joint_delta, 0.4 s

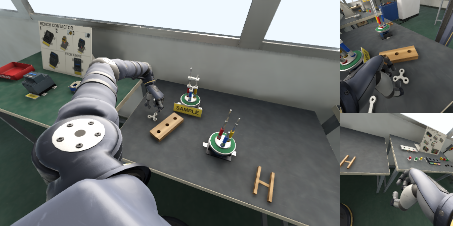R joints 26 132 -48 131 135 -19 -6, 360 -399 241, 0 26 -97, 100 0 0, 11, tips 17 28 106, 18 66 108, 6 43 74, -10 40 66, -21 39 59. L joints 75 67 -112 43 146 -92 -100, 387 539 40, -40 -13 -91, -31 95 0, 20, tips 17 -23 106, 17 -71 108, 6 -44 74, -10 -40 66, -21 -39 60. Torso joints 675. Base. Head 50 47. Camera 102 61 607, 44 52 -73, 76 -65 0

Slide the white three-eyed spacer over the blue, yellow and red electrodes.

R500500500500500500500499t500500500i500500500m500500500r500500499l500500500 L489465511450507485502499t500500500i500500500m500500500r500500500l500500500 B500500500
